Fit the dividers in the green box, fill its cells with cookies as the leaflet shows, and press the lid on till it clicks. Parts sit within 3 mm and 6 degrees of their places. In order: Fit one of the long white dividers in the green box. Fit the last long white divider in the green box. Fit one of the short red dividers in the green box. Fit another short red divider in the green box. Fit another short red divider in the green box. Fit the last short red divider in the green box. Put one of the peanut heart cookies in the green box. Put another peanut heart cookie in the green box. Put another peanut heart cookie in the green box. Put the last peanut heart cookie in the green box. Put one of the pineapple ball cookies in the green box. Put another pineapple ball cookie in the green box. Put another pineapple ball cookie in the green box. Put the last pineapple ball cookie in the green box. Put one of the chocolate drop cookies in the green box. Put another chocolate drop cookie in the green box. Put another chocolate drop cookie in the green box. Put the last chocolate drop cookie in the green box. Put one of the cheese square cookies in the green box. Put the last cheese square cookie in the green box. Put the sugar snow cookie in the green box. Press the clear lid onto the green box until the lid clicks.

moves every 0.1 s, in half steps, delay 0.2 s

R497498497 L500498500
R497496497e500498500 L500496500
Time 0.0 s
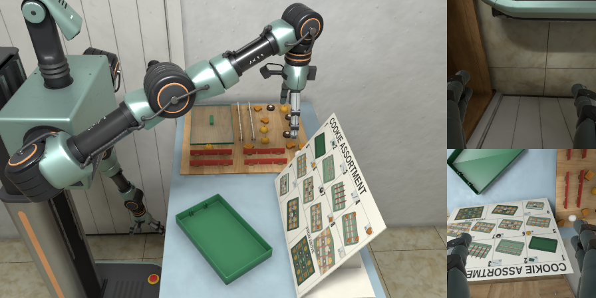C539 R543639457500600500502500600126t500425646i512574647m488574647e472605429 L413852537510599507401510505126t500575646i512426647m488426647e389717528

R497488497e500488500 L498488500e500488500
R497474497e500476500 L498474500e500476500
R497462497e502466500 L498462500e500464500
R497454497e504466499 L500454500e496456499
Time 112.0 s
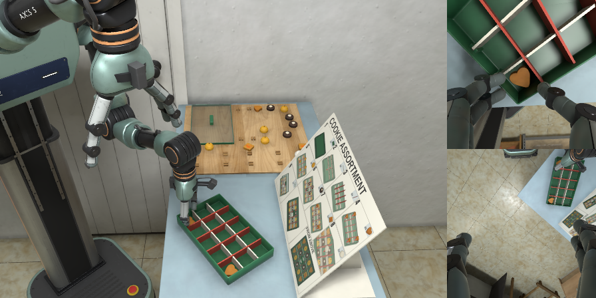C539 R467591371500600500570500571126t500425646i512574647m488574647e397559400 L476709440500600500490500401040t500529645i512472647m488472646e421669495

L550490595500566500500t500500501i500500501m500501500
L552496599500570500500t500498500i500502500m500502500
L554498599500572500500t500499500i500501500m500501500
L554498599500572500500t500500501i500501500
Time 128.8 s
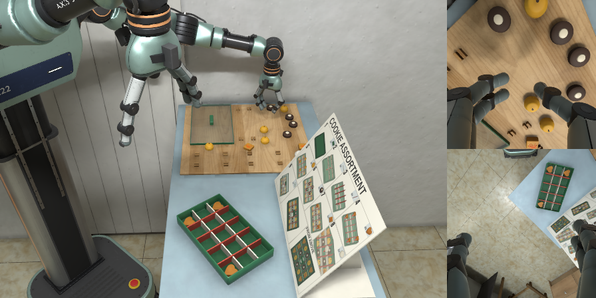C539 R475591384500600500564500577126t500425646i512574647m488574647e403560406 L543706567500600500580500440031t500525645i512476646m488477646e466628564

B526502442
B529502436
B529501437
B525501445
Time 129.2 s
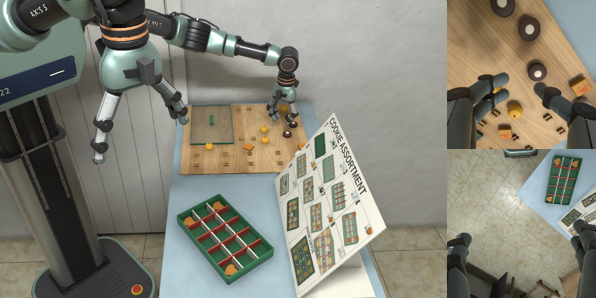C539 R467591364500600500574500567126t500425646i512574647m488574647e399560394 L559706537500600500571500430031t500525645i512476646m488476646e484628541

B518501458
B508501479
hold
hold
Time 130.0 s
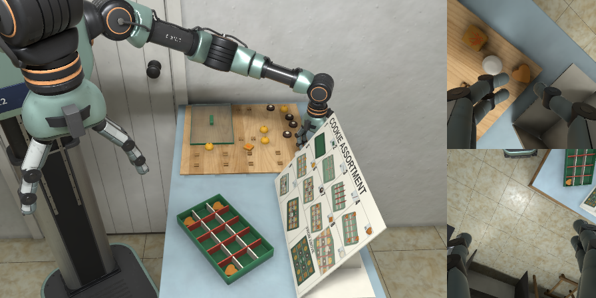C539 R456591345500600500583500556126t500425646i512574647m488574647e393560386 L571705502500600500560500420031t500525645i512476646m488476646e496628521

hold
hold
hold
hold
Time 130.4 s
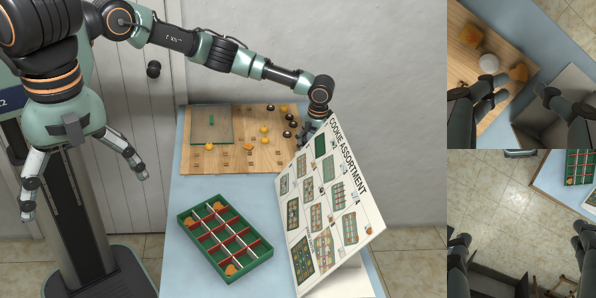C539 R456591343500600500583500556126t500425646i512574647m488574647e393560386 L571706501500600500560500420031t500525645i512476646m488476646e496628521

L494506501500504500500
L492516501500508500500
L492524501
L492526501500504498500
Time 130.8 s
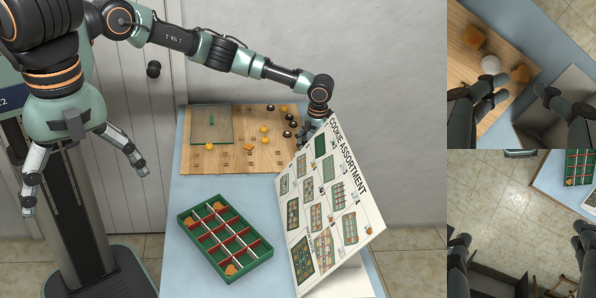C539 R456591344500600500583500556126t500425646i512574647m488574647e393560386 L571707502500600500559500419031t500525645i512476646m488476646e496629520

L494530501
L494532503
L496528501
L496520499
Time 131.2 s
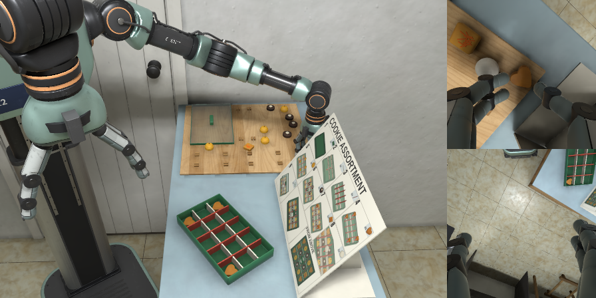C539 R456591344500600500583500556126t500425646i512574647m488574647e393560386 L570714502500600500557500418031t500525645i512476646m488476646e495632517

hold
hold
L496496503
L496496503500500500500t500496500i500504500m500503500
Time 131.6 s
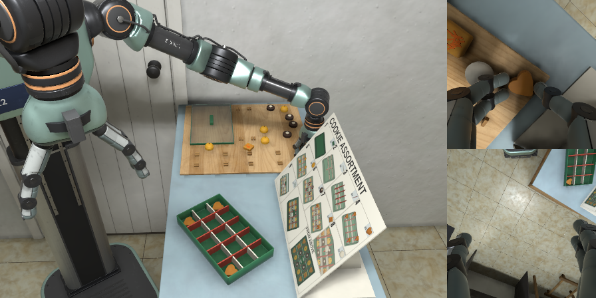C539 R456591344500600500583500556126t500425646i512574647m488574647e393560386 L570717502500600500557500418031t500525645i512476646m488476646e495633514

Lt500495500i500505500m500504500
hold
Lt500501500i500500501m500504500
Lt500498500i500502500m500501500
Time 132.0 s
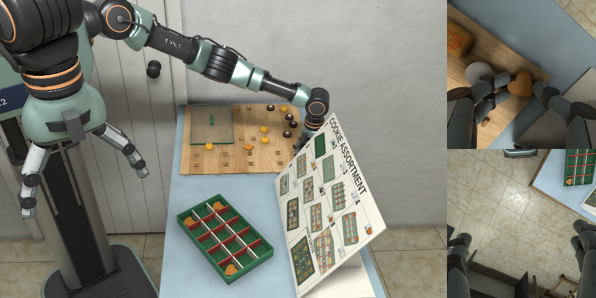C539 R456591344500600500583500556126t500425646i512574647m488574647e393560386 L571717502500600500557500418025t500522646i512479647m488479646e496633514

Lt500496499i500503499
Lt500495499m500501500
Lt500495499i500503499m500502500
Lm500503499
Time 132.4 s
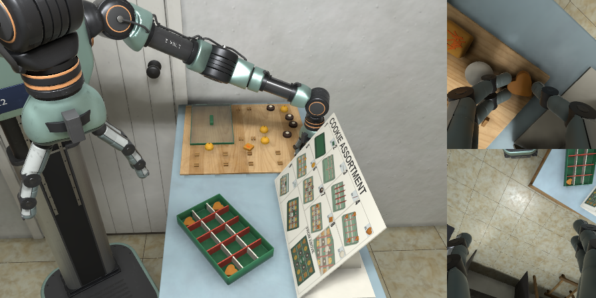C539 R456591344500600500583500556126t500425646i512574647m488574647e393560386 L571717502500600500557500418024t500521646i512479647m488479647e496633514

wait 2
L496478501
L496460503
L499446506
L502444510500504500500
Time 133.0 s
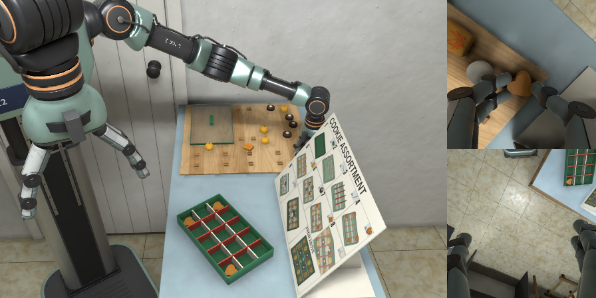C539 R456591344500600500583500556126t500425646i512574647m488574647e393560386 L571713502500600500557500418024t500521646i512479647m488479647e495632517

L505458513500520500500
L507474515500540500500
L507490515500554500500
L506494513500562500500
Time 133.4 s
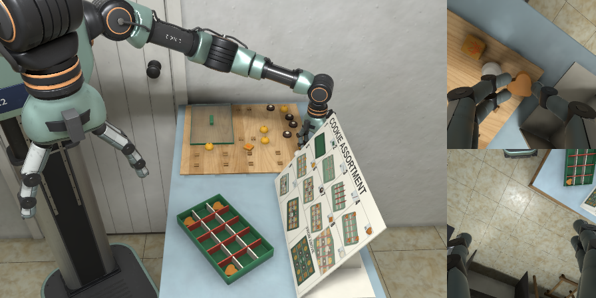C539 R456591344500600500583500556126t500425646i512574647m488574647e393560386 L573706505500600500540500409024t500521646i512479647m488479647e496627520

L505498513500564500500
L504496511500560500500
L502496510500548500500
L501496508500536500500
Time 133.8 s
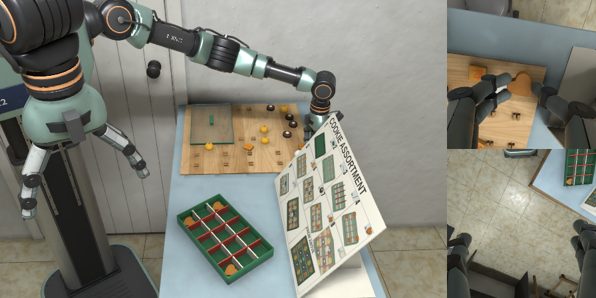C539 R456591344500600500583500556126t500425646i512574647m488574647e393560386 L575706507500600500498500400024t500521646i512479647m488479647e498627518

L499496504500518500500
hold
hold
hold
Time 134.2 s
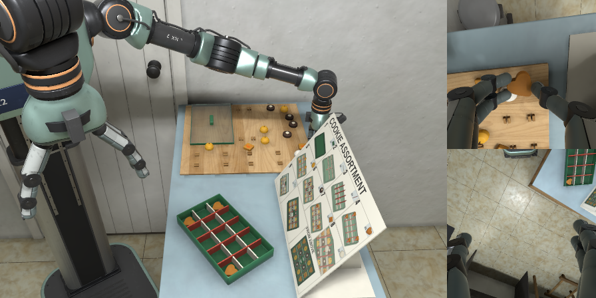C539 R456591344500600500583500556126t500425646i512574647m488574647e393560386 L575706508499600500487500401024t500521646i512479647m488479647e498627516

hold
hold
L494496499
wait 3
B496498500
